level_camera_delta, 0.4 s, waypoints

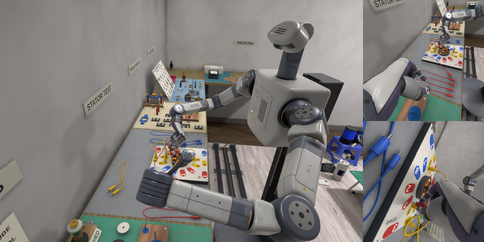R -31 679 927, -55 58 -61, 81 17 -56, 2, tips 16 34 124, 16 56 126, 7 45 63, -10 43 57, -22 42 51. L -19 517 483, 41 87 29, 58 0 -82, 8, tips 15 -30 125, 15 -63 125, 6 -43 74, -10 -40 66, -22 -39 60. Base. Camera 744, 2 48 88, 100 -3 0

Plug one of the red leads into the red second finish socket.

R502508498492500491498t501509498i501491497m500500500r500500499l500500500 L500500500500500500501t501500500i500499500m500500500r500499500l501500500 B500500500
